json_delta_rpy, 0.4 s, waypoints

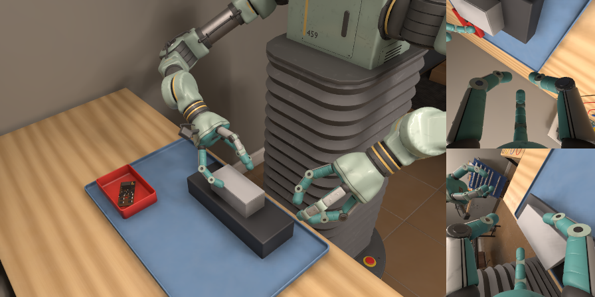R 461 67 144, 0 87 -49, 0 -49 -87, 84, tips 0 -50 146, 44 25 147, -44 25 146. L 466 272 179, 65 -40 -64, -43 50 -75, 33, tips 0 24 146, 21 -13 147, -21 -12 147. Base. Camera 882 572 725, -47 -62 -62, -77 63 -4

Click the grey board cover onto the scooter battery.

{"right": {"position": {"x": -41.4, "y": -82.4, "z": 20.0}, "rotation": {"roll": -0.4, "pitch": 0.2, "yaw": 0.0}, "thumb": {"thumb_x": 0.0, "thumb_y": -0.2, "thumb_z": -0.2}, "index": {"index_x": 0.0, "index_y": 0.3, "index_z": 0.0}, "middle": {"middle_x": 0.3, "middle_y": -0.3, "middle_z": 0.0}}, "left": {"position": {"x": -0.4, "y": -0.5, "z": 0.8}, "grip": 0.23, "thumb": {"thumb_x": 0.0, "thumb_y": -0.8, "thumb_z": 0.0}, "index": {"index_x": -0.5, "index_y": 0.2, "index_z": 0.3}, "middle": {"middle_x": -0.1, "middle_y": -0.1, "middle_z": 0.0}}, "base": {"forward": -0.1, "left": 0.4, "turn_left": 0.0}}
